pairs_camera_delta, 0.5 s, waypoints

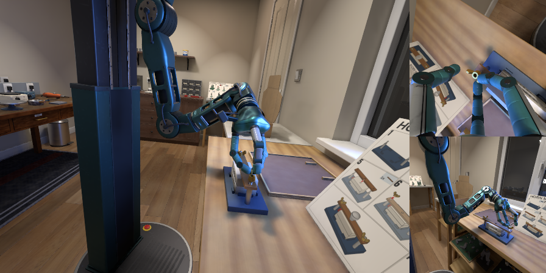R 116 81 482, -2 97 -23, -3 23 97, 26, tips 0 -46 153, 7 4 149, -8 5 150. Base. Camera 309, 9 -95 -29

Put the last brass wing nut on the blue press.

position x=-1 y=+7 z=+2 rotation rx=+1.7 ry=+0.2 rz=+0.0 grip=-15 thumb thumb_x=+0 thumb_y=+0 thumb_z=+0 index index_x=-2 index_y=-1 index_z=-2 middle middle_x=+3 middle_y=-2 middle_z=-2 | base forward=+0 left=+0 turn_left=+0.0
